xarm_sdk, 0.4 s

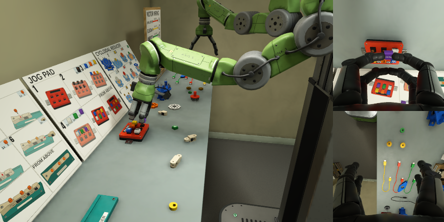R 376 -513 206, 0 0 -100, 99 12 0, 126, tips 18 -74 147, 18 74 147, -18 74 147, -18 -74 147. L 563 123 68, 26 2 -97, -3 100 1, 12, tips 19 13 131, 18 -15 131, -18 -6 130, -18 6 130. Base. Camera 300 885 445, 19 -90 -40, -98 -20 -1
right.set_servo_cartesian([376.4, -513.1, 205.7, -179.9, 0.0, 96.8])
right.set_gripper_position(850)
right.move_thumb(18.4, -73.8, 146.7)
right.move_index(18.4, 73.7, 146.7)
right.move_middle(-18.4, 73.7, 146.7)
right.move_ring(-18.4, -73.7, 146.7)
left.set_servo_cartesian([562.6, 123.0, 67.6, 179.5, 14.9, -178.3])
left.set_gripper_position(81)
left.move_thumb(18.9, 13.5, 130.9)
left.move_index(18.4, -14.5, 130.6)
left.move_middle(-18.4, -5.7, 130.3)
left.move_ring(-18.4, 5.6, 130.4)
base.move(0.0, 0.0, 0.0)

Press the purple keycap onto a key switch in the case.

right.set_servo_cartesian([376.1, -513.2, 205.6, -179.9, 0.0, 96.8])
right.move_index(18.4, 73.6, 146.7)
right.move_middle(-18.4, 73.6, 146.7)
left.set_servo_cartesian([582.0, 78.1, 63.5, 179.9, 14.8, -179.0])
left.set_gripper_position(0)
left.move_thumb(18.8, 4.6, 125.8)
left.move_index(18.4, -0.5, 122.7)
left.move_middle(-18.4, 7.2, 122.3)
left.move_ring(-18.4, -7.3, 122.4)
